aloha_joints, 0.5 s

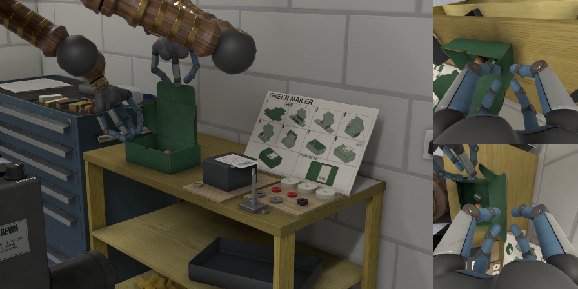R joints 50 64 -86 124 54 -86 115, 658 -100 277, 38 24 -89, 66 -75 8, 39, tips 0 -29 179, 30 0 179, 0 29 179, -30 0 179. L joints -71 62 113 116 -27 -98 -106, 587 52 86, 23 -47 -85, -51 69 -51, 35, tips 0 27 179, 26 -2 178, 0 -27 179, -27 0 179. Torso joints 496. Base. Camera -746 -1324 573, 77 58 -27, 60 -80 0
[-1.248, 1.085, 1.967, 2.022, -0.465, -1.705, -1.854, 0.18, 0.000, 0.027, 0.179, 0.026, -0.002, 0.178, 0.000, -0.027, 0.179, -0.027, 0.000, 0.179, 0.876, 1.113, -1.500, 2.157, 0.937, -1.494, 2.002, 0.20, 0.000, -0.029, 0.179, 0.030, 0.000, 0.179, 0.000, 0.029, 0.179, -0.030, 0.000, 0.179, 0.496, 0.000, 0.000, 0.000]

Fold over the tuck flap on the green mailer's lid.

[-1.247, 1.078, 1.975, 2.007, -0.456, -1.691, -1.853, 0.18, 0.000, 0.027, 0.179, 0.028, 0.001, 0.179, 0.000, -0.027, 0.178, -0.027, 0.000, 0.178, 0.877, 1.083, -1.551, 2.119, 0.883, -1.447, 1.986, 0.20, 0.000, -0.030, 0.179, 0.030, 0.000, 0.179, 0.000, 0.029, 0.179, -0.030, 0.000, 0.179, 0.496, 0.000, 0.000, 0.000]
